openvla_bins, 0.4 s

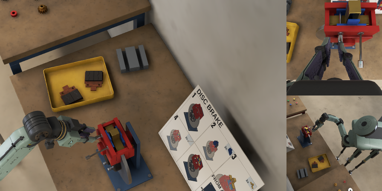R -181 134 1594, 52 18 83, 44 78 -44, 18. Base. Camera 1722, 2 -51 -86

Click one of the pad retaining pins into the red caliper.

131 127 129 128 128 128 39 128 128 128
